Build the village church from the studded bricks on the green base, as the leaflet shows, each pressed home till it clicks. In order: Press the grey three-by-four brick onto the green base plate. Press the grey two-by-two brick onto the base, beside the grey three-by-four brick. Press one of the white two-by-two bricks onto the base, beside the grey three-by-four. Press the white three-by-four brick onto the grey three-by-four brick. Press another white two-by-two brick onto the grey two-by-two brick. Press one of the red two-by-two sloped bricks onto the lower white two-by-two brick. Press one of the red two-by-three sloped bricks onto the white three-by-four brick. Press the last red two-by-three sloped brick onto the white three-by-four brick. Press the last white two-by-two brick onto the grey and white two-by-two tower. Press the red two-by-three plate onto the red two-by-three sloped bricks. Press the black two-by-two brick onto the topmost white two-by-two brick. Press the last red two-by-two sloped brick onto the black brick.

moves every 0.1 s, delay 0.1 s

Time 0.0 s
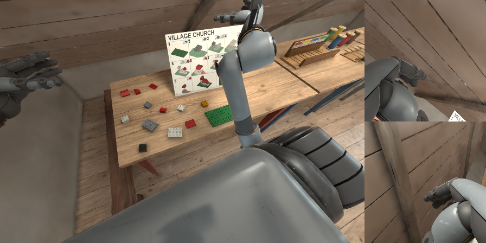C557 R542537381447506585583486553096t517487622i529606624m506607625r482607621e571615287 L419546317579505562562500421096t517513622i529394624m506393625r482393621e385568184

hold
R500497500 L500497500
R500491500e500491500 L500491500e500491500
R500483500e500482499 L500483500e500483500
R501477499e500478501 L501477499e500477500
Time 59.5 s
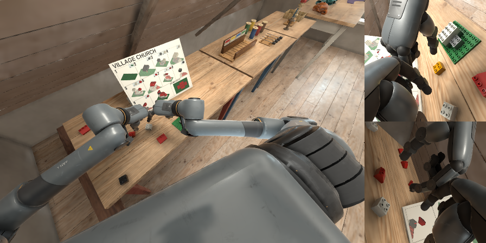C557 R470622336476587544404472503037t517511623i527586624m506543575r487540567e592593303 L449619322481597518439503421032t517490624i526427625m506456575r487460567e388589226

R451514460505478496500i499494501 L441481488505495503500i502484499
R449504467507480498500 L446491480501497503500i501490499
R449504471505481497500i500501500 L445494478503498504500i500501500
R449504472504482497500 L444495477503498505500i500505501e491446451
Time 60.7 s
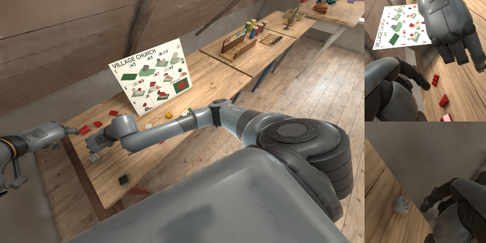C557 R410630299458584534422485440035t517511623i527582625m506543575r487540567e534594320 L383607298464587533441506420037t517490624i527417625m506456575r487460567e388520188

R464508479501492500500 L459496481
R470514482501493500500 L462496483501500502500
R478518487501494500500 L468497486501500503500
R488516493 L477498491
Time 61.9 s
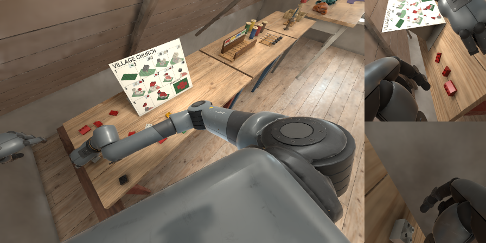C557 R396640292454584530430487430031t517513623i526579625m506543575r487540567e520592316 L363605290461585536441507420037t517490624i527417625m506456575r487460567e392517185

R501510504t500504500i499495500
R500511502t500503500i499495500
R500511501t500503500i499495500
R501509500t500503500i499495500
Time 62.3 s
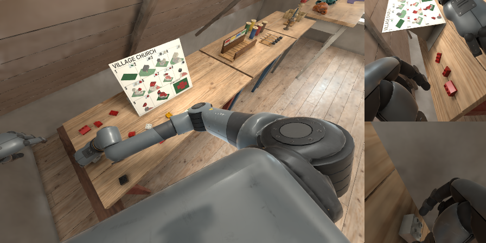C557 R396645293455584530429487431024t517518623i526573625m506543575r487540567e520594315 L363605290461585536441506420037t517490624i527417625m506456575r487460567e391517185

R501506500t500504500i499495500
R500503500t500504500i499495500
Rt500504500i500495500
Rt500504500i500494500
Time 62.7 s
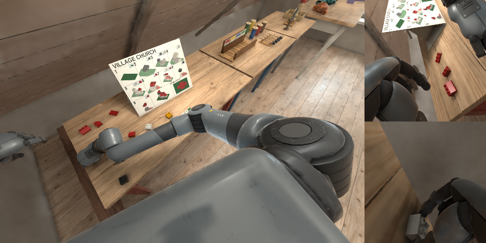C557 R397647293455584530429487430017t517522624i525567625m506543575r487540567e520595314 L363605290461585536441506420037t517490624i527417625m506456575r487460567e391517185

Ri499495499
Rt501513497i499487495m500500498r500500498
Rt502523493i498479491m500500497r500500497
Rt503526492i498477490m500500497
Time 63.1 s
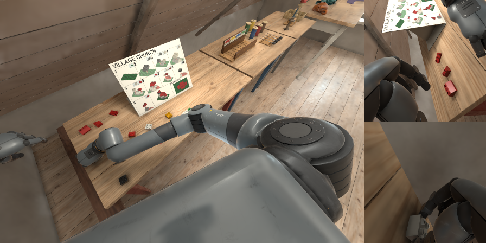C557 R397647293455584530429487431014t515523623i525564624m506543573r487540565e520595314 L363605290461585536441506420037t517490624i527417625m506456575r487460567e391517185

Rt504526492i498476490m500500497r500500497 L500500500
R501498500t506525493m500500497r500500497
R503488501500502500500m500500497r500500497
R508479504500505500500m500500497r500500497
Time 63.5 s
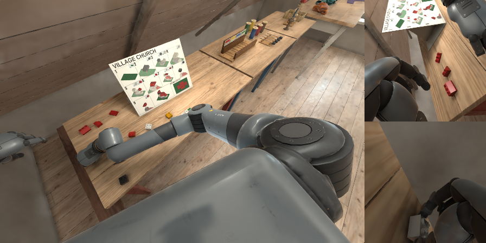C557 R397645293455584531428487431013t514524623i525564624m506543569r487540561e521595314 L363605290461585536441507420037t517490624i527417625m506456575r487460567e391517185

R524477510500510500500
R540479518500516500500t507526492m500500497r500501497
R550485523500521500500
R554491525500524500500m500500497r500501498
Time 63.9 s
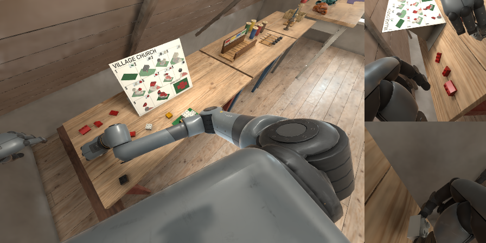C557 R412636300463584540415487449013t514524623i525564624m506544566r487541558e536601314 L363605290461585536441507420037t517490624i527417625m506456575r487460567e391517185

R555495525500527500500
R555496525500528500500
R556496526500529500500m500501499r500501499
R556496526500531499500
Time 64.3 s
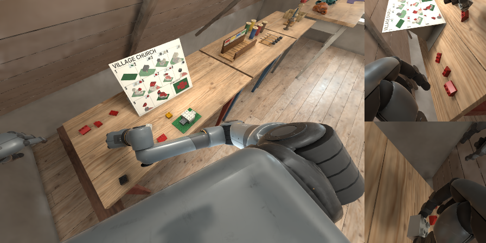C557 R437633311481584551402486487014t515524623i525564624m506544564r487542557e556610304 L363605290461585536441507420037t517490624i527417625m506456575r487460567e391517185

R555497526500531499500
R555497526501531499500
R555496526500531499500e524504479
R555496526500530499500e521502482
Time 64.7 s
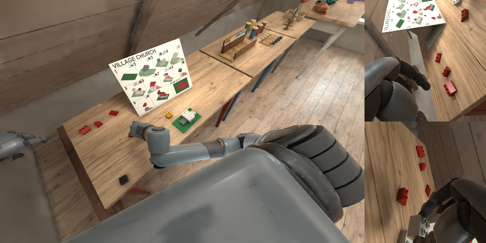C557 R462631323506584554406486532014t515524623i525564624m506544564r486543556e569613293 L363605290461585536441507420037t517490624i527417625m506456575r487460567e391517185

R556496526500529499500t508526492e520501483
R556497526500527499500e520499484
R555498527501525499500e521497486
R554502526501523499500e521495487
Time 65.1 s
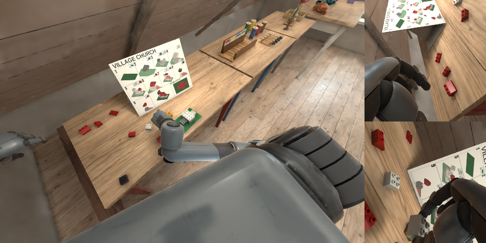C557 R487630334526584547426486566014t517524623i525564624m506544564r486543556e579613286 L363605290461585536441507420037t517490624i527417625m506456575r487460567e391517185

R545510521500519499500e518495488
R533518515500514499500
R517519508500508499500
R505515503
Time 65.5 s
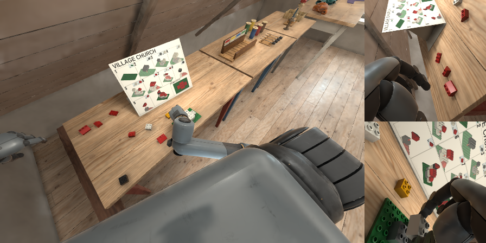C557 R502635341536584540442486580014t517524623i525564624m506544564r486543556e585611281 L363605290461585536441506420037t517490624i527417625m506456575r487460567e391517185

R500509500
R500503500
hold
R500500500500501500500
